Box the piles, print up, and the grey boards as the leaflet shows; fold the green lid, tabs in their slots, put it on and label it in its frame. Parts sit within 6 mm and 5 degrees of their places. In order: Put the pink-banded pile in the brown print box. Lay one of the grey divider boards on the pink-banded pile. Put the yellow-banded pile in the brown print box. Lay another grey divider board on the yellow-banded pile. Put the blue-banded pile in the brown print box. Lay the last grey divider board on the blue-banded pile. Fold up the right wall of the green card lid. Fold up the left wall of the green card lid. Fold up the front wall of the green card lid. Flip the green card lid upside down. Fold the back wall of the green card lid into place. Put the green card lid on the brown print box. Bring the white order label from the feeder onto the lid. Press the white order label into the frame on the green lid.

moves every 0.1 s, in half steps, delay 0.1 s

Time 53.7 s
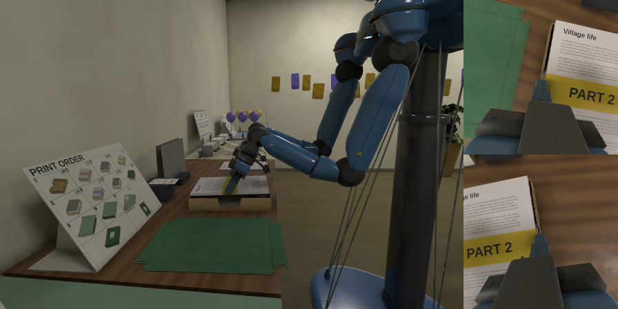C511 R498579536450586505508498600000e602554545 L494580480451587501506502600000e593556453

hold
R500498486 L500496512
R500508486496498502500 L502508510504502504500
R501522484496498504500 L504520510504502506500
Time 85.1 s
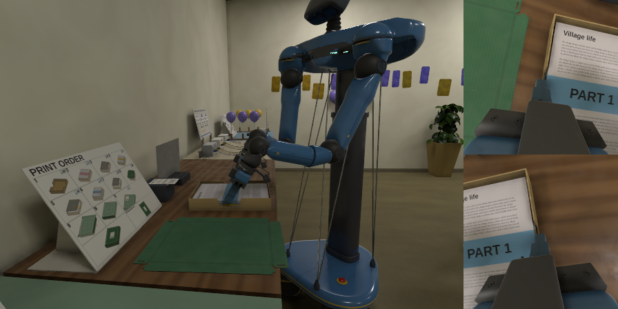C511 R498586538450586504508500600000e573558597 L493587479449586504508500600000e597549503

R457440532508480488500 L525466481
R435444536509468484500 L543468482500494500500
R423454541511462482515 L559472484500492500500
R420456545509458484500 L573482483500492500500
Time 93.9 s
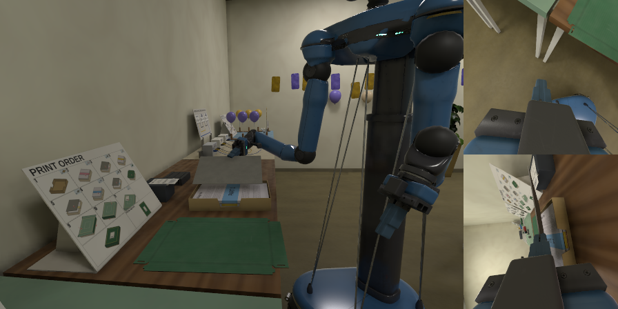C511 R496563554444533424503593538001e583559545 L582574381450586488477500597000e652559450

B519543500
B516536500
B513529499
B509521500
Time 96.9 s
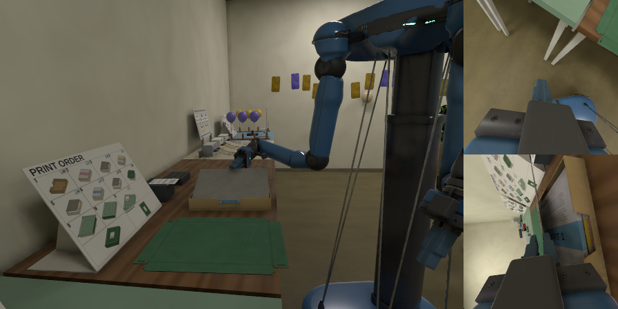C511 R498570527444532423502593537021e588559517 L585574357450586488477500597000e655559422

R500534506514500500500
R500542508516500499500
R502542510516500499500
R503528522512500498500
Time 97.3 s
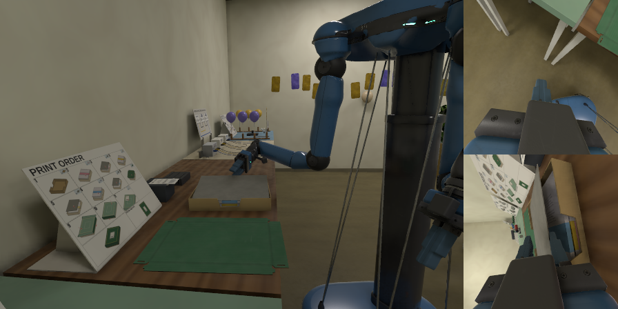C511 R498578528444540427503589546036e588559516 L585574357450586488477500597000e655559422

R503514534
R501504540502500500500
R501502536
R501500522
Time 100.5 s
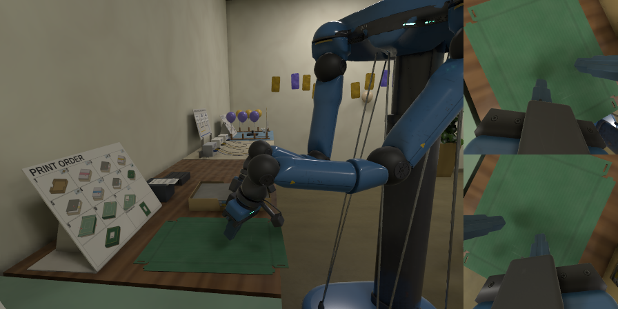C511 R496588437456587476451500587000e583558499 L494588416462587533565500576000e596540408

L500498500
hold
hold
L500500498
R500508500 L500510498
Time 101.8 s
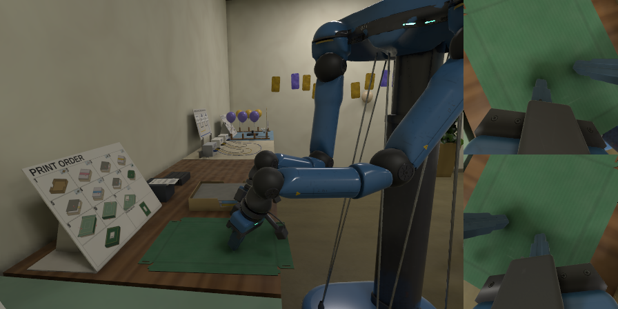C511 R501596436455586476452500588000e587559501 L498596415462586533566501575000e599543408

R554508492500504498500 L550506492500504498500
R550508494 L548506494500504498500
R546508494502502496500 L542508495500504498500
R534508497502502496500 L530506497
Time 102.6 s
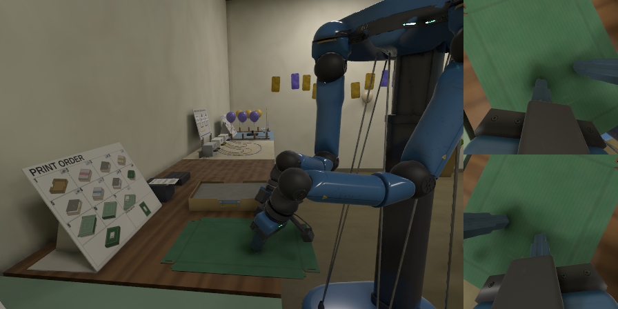C511 R516596434455586478456500590000e593560506 L512596412463586534569501572000e612550409

R508500506500500500500 L502510500
R517488517498498502500 L502514500
R531482537496494506500 L502516500
R550486558492490510500
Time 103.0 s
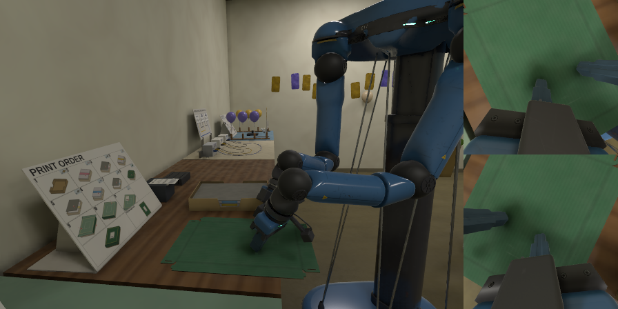C511 R518595435454586477455500589000e595560509 L512596412463586534569501572000e612550409

R563494570491486514500
R565498574491486514500
R565498576491486514500 L502516500500500498500
R565498574491486516500
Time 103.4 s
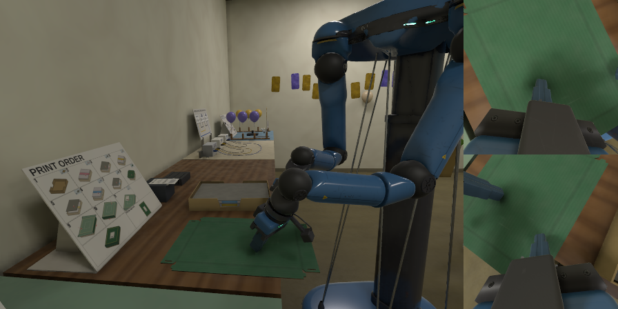C511 R531593450449579467447501585000e612556529 L512596412463586534569501572000e612550409

R556508562491488514500
R540528545492492510500
R523546523
R508556502
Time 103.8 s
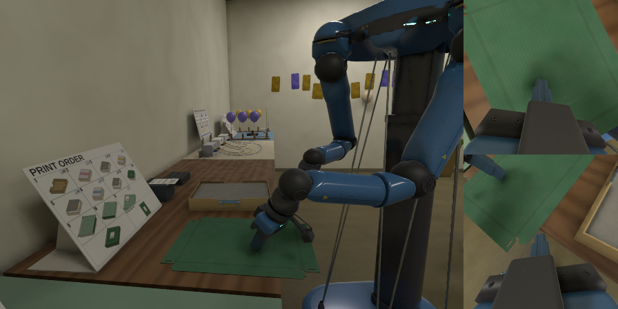C511 R543595463444571458440500580000e630545546 L512596412463586534569501572000e612550409

R497546480500498500500
R493520464
R495494464
R495476480
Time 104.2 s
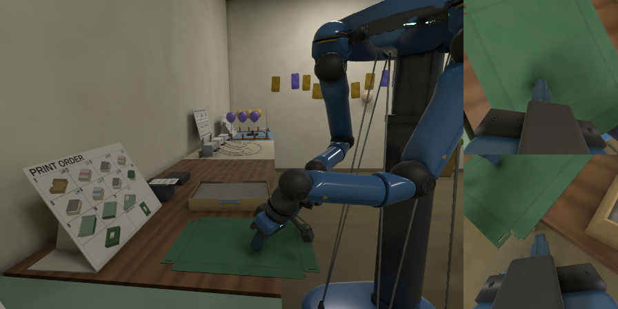C511 R544603460444570457439500579000e625546547 L512596412463586534569501572000e612550409

R496466488
R495464482
R493466472
R491472462
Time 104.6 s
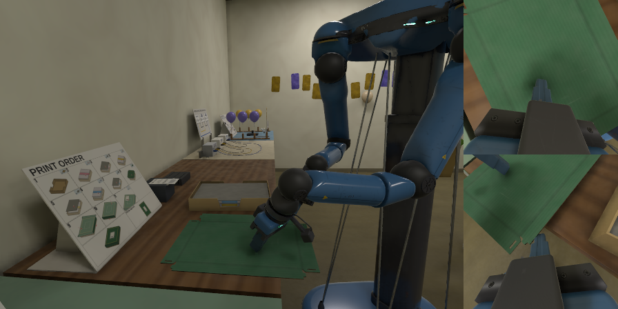C511 R544597457444571457439500579000e622547547 L512596412463586534569501572000e612550409

R486480456
R480484455
R478490455
R482494457
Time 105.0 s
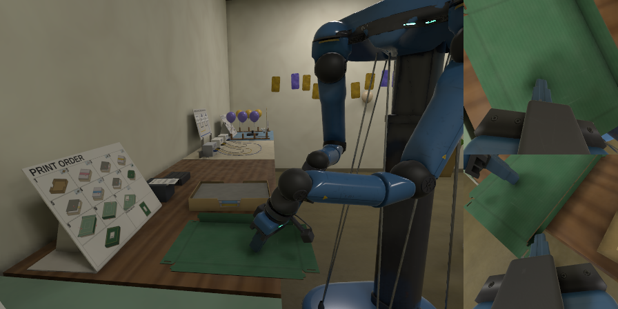C511 R541593449444571457439500579000e616551542 L512596412462586534569501573000e612550408

R489506464
R491518476
R494520486
R496512492
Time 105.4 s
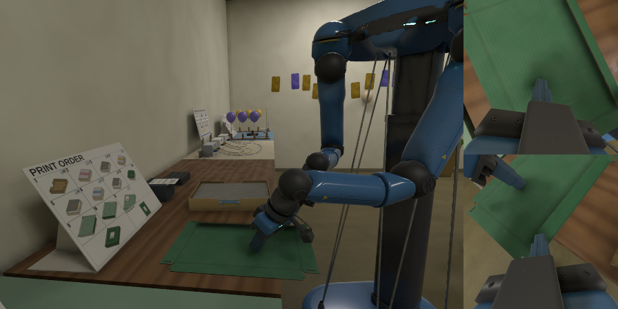C511 R539594443444571457439500579000e611554537 L512596411462586534569502573000e612550408

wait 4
R496508496
hold
R496498494
R496482492
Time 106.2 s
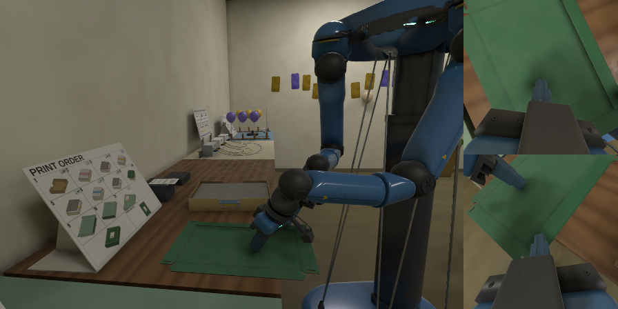C511 R539594442444571457439500579000e611554537 L512596411462586533569502573000e612550408

R490466486500502498500
R477458479504504496500
R455472474508510490500
R431496474511516482500
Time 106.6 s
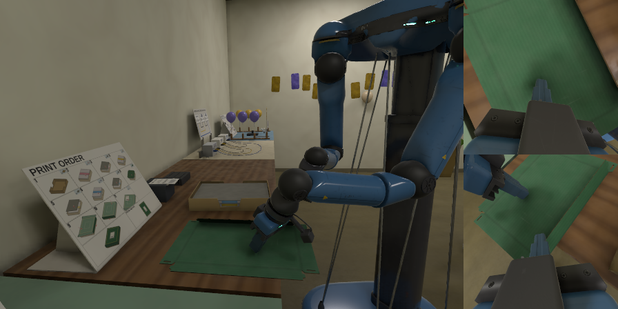C511 R536587439445573460441500581000e609556533 L512596411462586534569502573000e612550408

R419514479513520478500
R423516481513520478500
R441518486511514482500
R462526491508508490500
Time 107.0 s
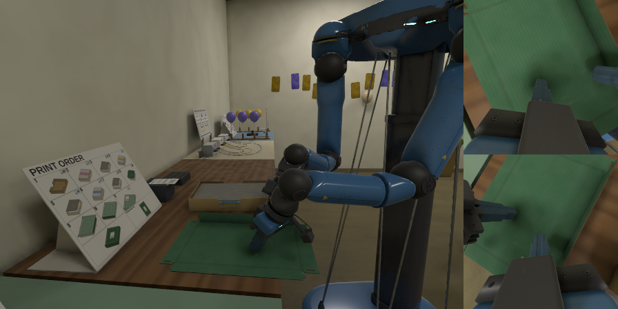C511 R519590434453584474453501588000e598560512 L512596412462586534569501573000e612550408

R480534497504506496500
R492536500502502498500
R500528500
R500516500
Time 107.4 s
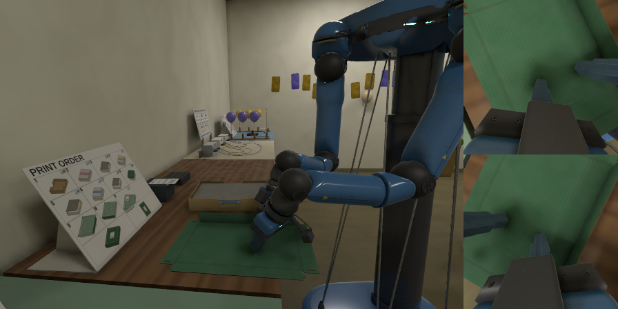C511 R516596434455586477455500589000e593560506 L512596412462586534569502573000e612550408

hold
hold
L510498494504504498500
L517482477506508500500
L524480445510514506500
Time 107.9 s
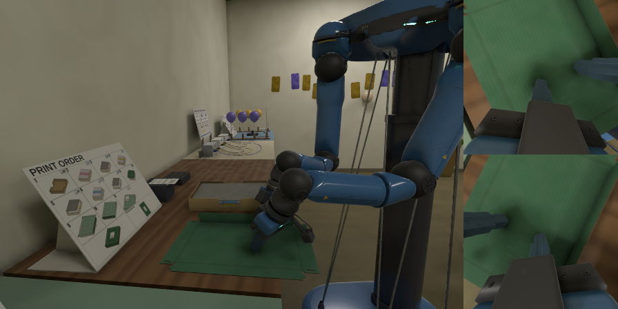C511 R516596434455586477455500589000e593560506 L513596411463586535570501572000e612550408

L535490421512522508500
L541498409514524509500
L541498407514524511500
L543498406514524511500
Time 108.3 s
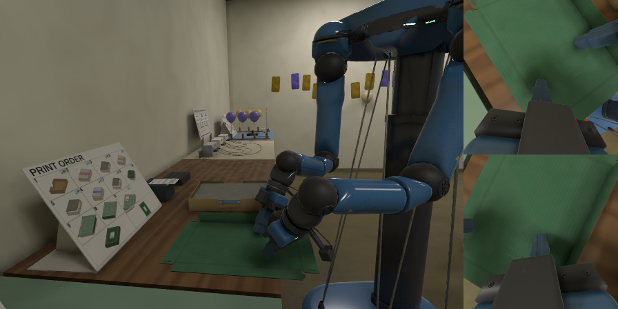C511 R516596434455586477455500589000e593560506 L520593396464580547579499561000e614550400

L541502410514524509500
L532518431512518508500
L520538455508512504500
L511552482502508502500
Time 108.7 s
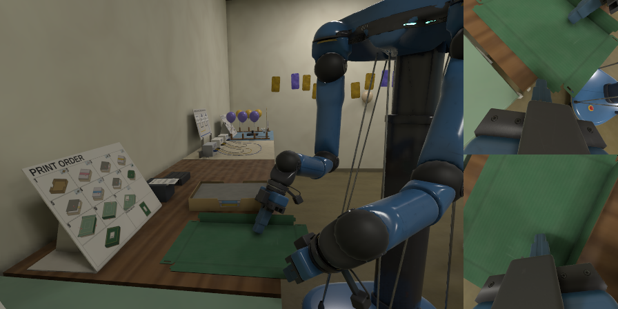C511 R516596434455586477455500589000e593560506 L529594377467572561588500547000e612546388

L504552504
L503534526
L503510538
L501486528
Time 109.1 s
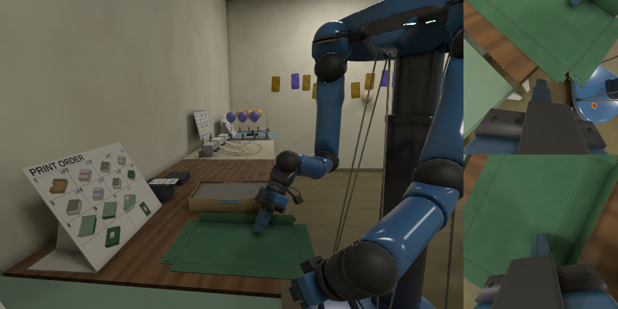C511 R516596434455586477455500589000e593560506 L531603378469570564590501544000e612545387

L500470512
L501466516
L501466522
L501472532
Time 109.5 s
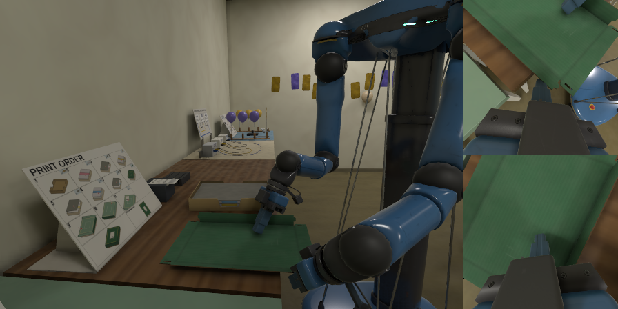C511 R516596434455586478455500589000e593560506 L532598382468571563590501544000e615548391

L499478540
L498482546
L494486548
L496494546
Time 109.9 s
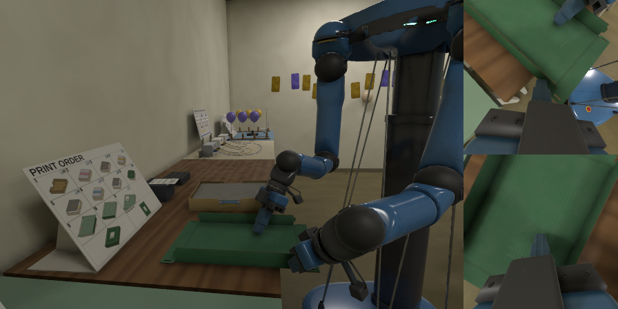C511 R516596434455586478455500589000e593560506 L532593389468571562590501544000e618550396

L497502542
L499514530
L499526518
L498520508
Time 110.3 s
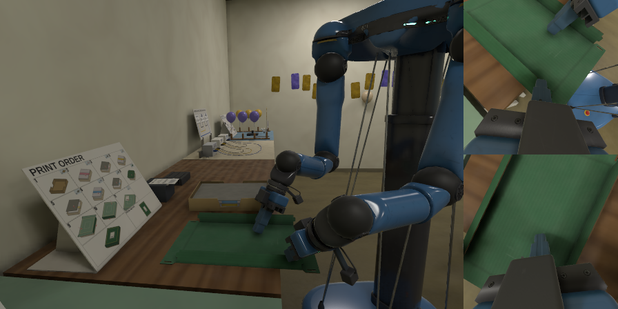C511 R516596434455586478455500589000e593560506 L532593397468571562590501544000e620552399

L498512504
hold
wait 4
L498508504
L498494506
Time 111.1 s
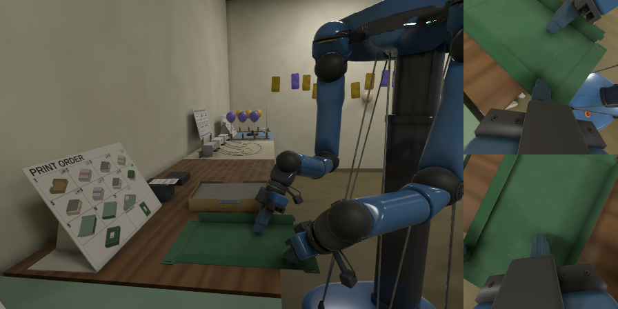C511 R516596434454586478455500589000e593560506 L532594397468571563590501544000e620552399

L500474508
L502456510502498498500
L508452514502496500500
L531472525500488500500
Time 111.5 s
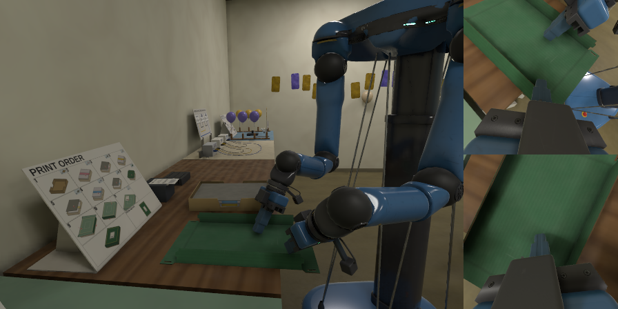C511 R516596434455586478455500589000e593560506 L533587399468571563589500545000e621553400

L555498536500480500500
L568512544502476500500
L570516544502474500500
L570518544502474500500
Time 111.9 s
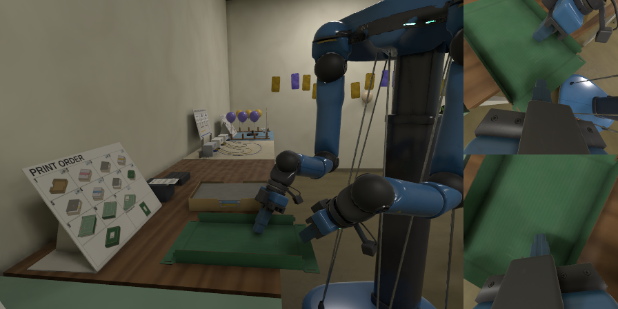C511 R516596434455586478455500589000e593560506 L546586407458571557581501558000e636558409

L565518540500476500500
L553514532500482500500
L539510525502486500500
L520508513
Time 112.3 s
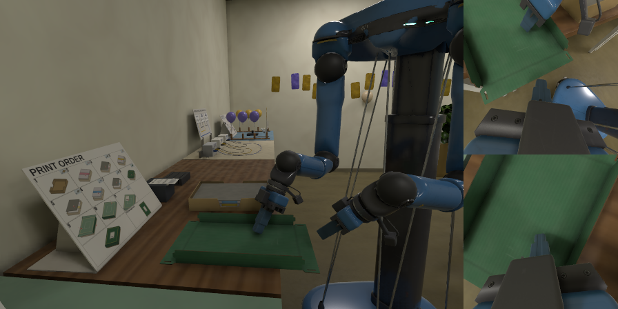C511 R516596434455586477455500589000e593560506 L559589415449571549571501571000e658559420

hold
hold
hold
L498500498
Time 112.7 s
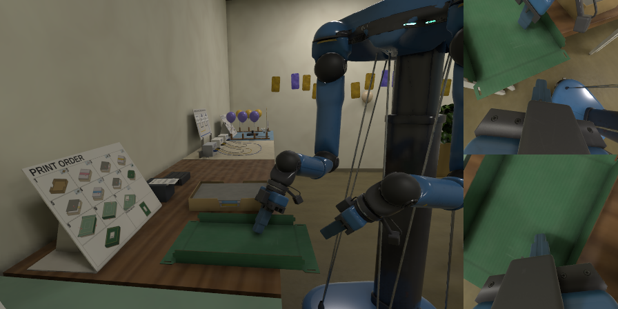C511 R516596434455586478455500589000e593560506 L561590416449570549569500572000e662559422

hold
R500518500 L496514498
R500522500 L494538498
R500524500 L492556498
L490560496
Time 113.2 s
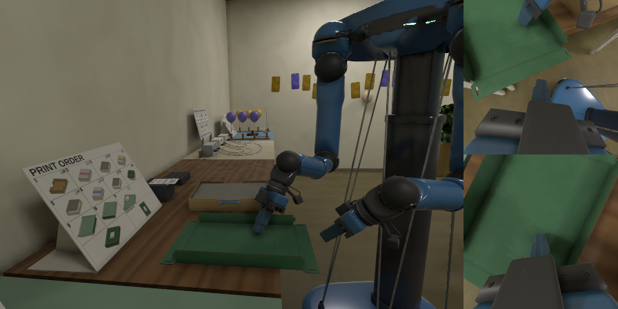C511 R516596434454586477455500589000e593560507 L561594416449570549569500572000e662559422

L480548499
L468526501
L466504501
L474486501
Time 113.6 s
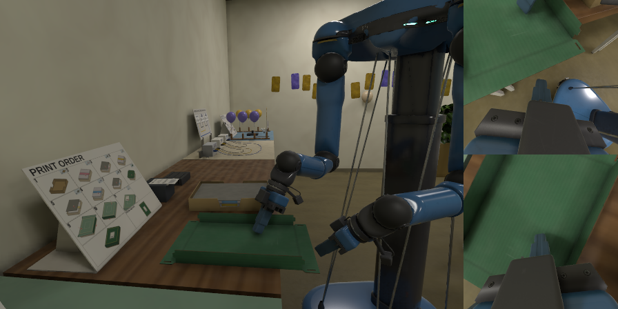C511 R516596434454586477455500589000e593560507 L557603417449570549569500572000e659559421

L482476501
L484470501
L480470501500498500500
L474470503
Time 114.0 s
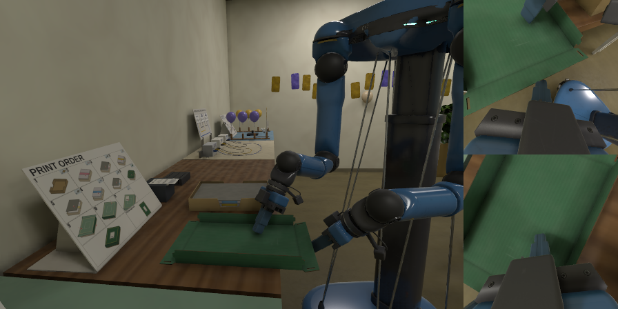C511 R516596434454586477455500589000e593560506 L554599417449571549569500572000e656560419

L470474503
L468482503
L470488503
L472496503
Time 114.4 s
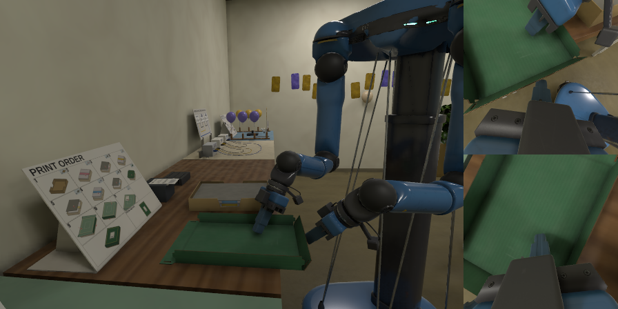C511 R516596434454586477455500590000e593560507 L549594418449571548569500572000e653560417

L472500503
L470500503
L472502503
hold
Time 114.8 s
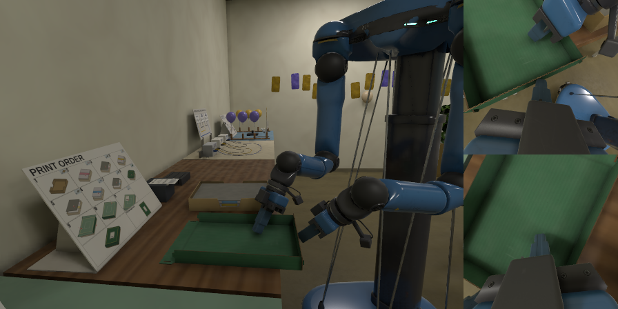C511 R515596434453586477456499590000e593560506 L545593418449571549569500572000e649560416

L484500503
hold
hold
L506496500
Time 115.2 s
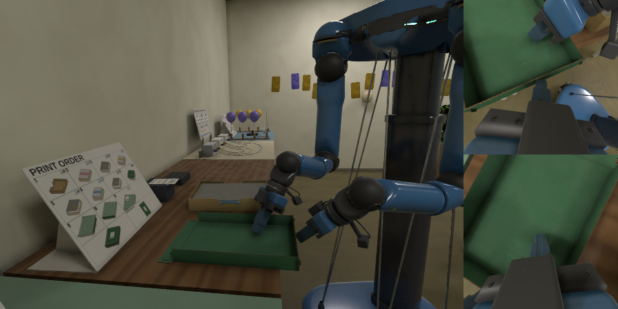C511 R515596434453585478456499590000e593560506 L544593418449571549569500572000e648560416

L526494497
L540496495508496502500
L544498492516492501500
R508520502 L532498491526486499500
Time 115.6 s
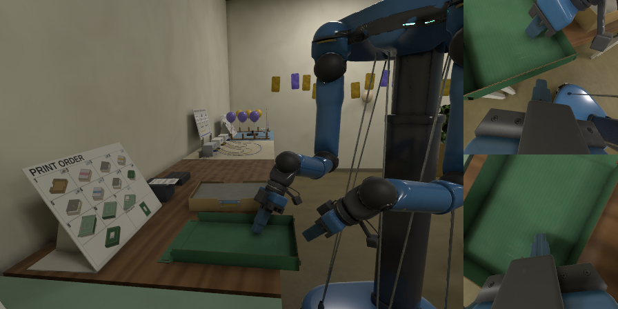C511 R515596434453585477456500590000e593560507 L550592418447569550567498574000e653560418

R508512502 L520500491538480499540
R506496502 L516502491548476498540
R504476502 L516500491552472498540
R496452504 L516498491554468498540
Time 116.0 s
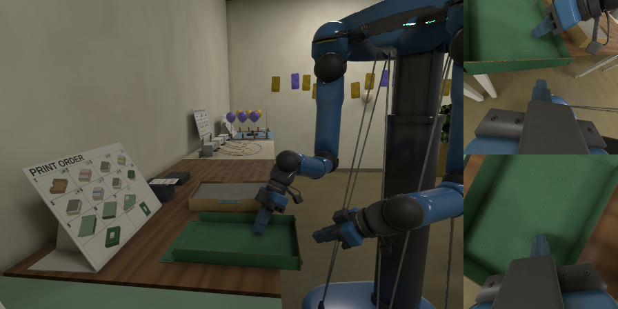C511 R516595434455587478455500589000e593560506 L555592415439553560555473579003e659559421

R492440510500498498500 L516498489556466498540
R483444521502494496500 L516500489556466498540
R471456531504490496500 L514502488554466496536
R462472543504488496500 L513502486554466494500
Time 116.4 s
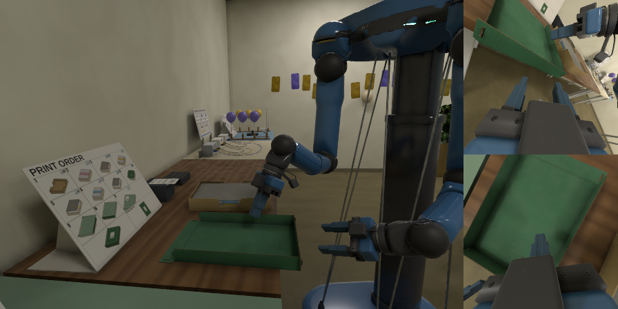C511 R513583437457588477452500588000e591559504 L559592413425528559534439572061e663558426

R456480552504486496500 L513502486554466494500
R452484554502482496500 L515500485554464496500
R452486554500482496500 L515502483554464496500
R452486554500482498500 L515504481552464494500
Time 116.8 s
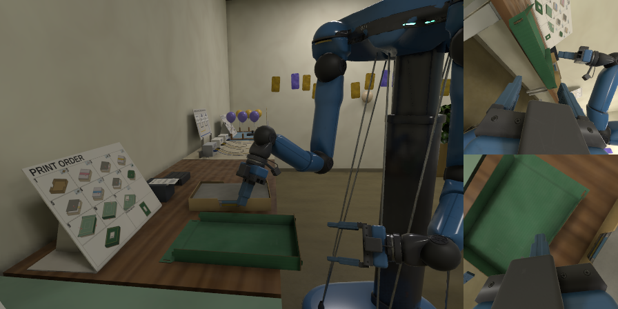C511 R503578448463589473442500581000e587559503 L562592410411510545514413547075e668557432

R454486552500482500500 L513502484552466494500
R458486548500484502500 L513504486546468496500
R461486541500486502500 L511504486540472497500
R467490533500488502500 L510504490530480497500
